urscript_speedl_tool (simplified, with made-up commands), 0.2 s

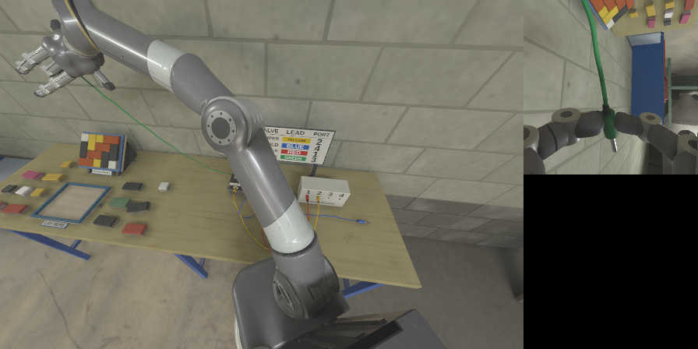R -595 196 607, -79 45 42, -47 -1 -88, 8, tips 0 -19 156, 30 108 170, 0 13 160, -30 95 176. Base. Camera 834, 0 75 66, 100 0 0

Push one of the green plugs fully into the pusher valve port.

speedl(in_tool([-0.064, 0.021, -0.004, 0.01, -0.05, -0.01]), a=5)
rq_move(255)
set_thumb([0.000, 0.000, 0.000])
set_index([0.000, 0.000, 0.000])
set_middle([0.000, 0.000, 0.000])
set_ring([0.000, 0.000, 0.000])
set_base([0.000, 0.000, 0.00])
